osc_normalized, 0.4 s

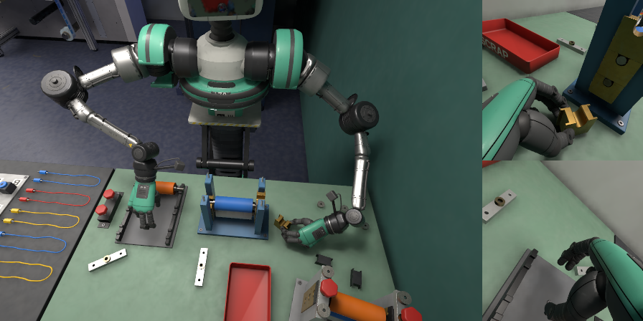R 421 -197 101, -1 -5 -100, 100 -3 0, 59, tips 15 10 124, 24 83 126, 7 84 125, -10 40 66, -21 39 59. L 405 251 32, -46 -57 -68, -77 63 0, 21, tips 15 -30 123, 23 -66 125, 6 -66 124, -10 -40 62, -21 -39 56. Base. Camera 775 98 849, -62 -3 -78, -6 100 1

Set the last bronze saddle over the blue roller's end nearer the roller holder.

[0.000, 0.000, 0.000, 0.000, 0.000, 0.000, -0.22, 0.000, 0.000, 0.000, 0.000, 0.000, 0.000, 0.000, 0.000, 0.000, 0.000, 0.000, 0.000, 0.000, 0.000, 0.000, -0.001, -0.003, 0.023, 0.000, 0.000, 0.000, 0.87, 0.000, 0.000, 0.000, 0.000, 0.000, 0.000, 0.000, 0.000, 0.000, 0.001, -0.005, -0.027, 0.001, -0.005, -0.017, 0.000, 0.000, 0.000]
